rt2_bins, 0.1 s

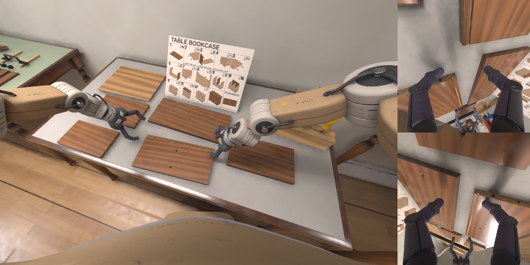R 435 -63 48, 37 30 -88, -92 22 -32, 77, tips 0 -49 146, 0 45 147. L 519 283 39, 22 -44 -87, 91 -22 34, 80, tips 0 48 147, 0 -48 147. Base. Head 1 55. Camera 88 1 631, 57 1 -82, 1 -100 0

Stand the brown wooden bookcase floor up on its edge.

0 128 128 128 128 128 128 67 128 128 128 128 128 128 128 128 128 128 128 128 93 128 128 128 128 128 128 128 128 128 128 128
